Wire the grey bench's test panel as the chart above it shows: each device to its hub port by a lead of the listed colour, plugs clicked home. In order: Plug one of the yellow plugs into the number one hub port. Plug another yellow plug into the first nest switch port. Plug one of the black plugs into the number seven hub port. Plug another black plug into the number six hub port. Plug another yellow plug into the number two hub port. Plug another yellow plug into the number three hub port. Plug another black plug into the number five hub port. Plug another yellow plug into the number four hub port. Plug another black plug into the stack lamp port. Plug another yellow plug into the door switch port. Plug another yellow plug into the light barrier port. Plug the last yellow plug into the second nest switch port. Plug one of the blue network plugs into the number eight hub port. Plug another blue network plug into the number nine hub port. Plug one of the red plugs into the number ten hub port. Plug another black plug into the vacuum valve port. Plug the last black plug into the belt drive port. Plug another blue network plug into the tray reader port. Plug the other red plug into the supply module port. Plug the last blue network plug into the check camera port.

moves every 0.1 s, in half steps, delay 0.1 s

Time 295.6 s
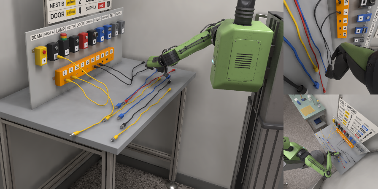C524 R533657692527566570410492542011t518528606i518565608m507543574r490540566e603597679

R525524507496514500500
R511512504
R504504501
hold
hold
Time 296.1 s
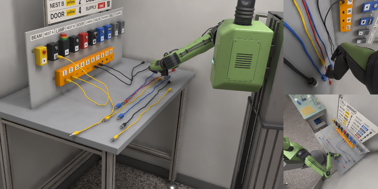C524 R536660693530567568412492546011t518528606i518565608m507543574r490540566e605599678

R501510498498498499500t500501500
R501522498494496500500t500503499i500497499
R501534498492496499500t500502500i500498500
R500538500490496498500t500504499i500496499m500500499r500500499
R500534500492496499500t500499500i500500501m500500501r500500501
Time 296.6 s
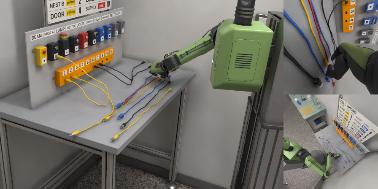C524 R536666692529570565411495544008t518531606i518563607m507543574r490540566e607603676

R500524500494498500500t500500501i500501500
R499514497r500500501
hold
Rt501504501i500496501
hold
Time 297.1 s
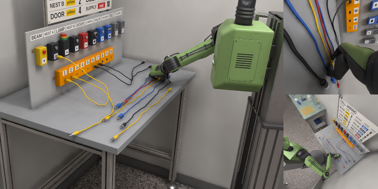C524 R536669692528572563410497544006t516533606i518563608m507543575r490540566e609606675

Rt502504500
Ri501495500
Ri501494500
Rt501499500
Rt501504497i501492496m500500498r500500498
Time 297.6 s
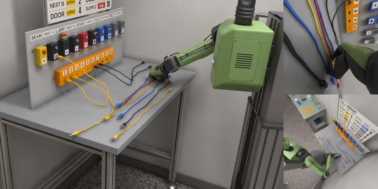C524 R535668692528572563410496544003t517534606i518561609m507543575r490540566e608605675

Rt502512493i503486492m500500497r500500497
Rt503518489i504481488m500500497r500500497
Rm500500497r500500497
Rt503517490m500500497r500500497
R504506501m500500497r500500497
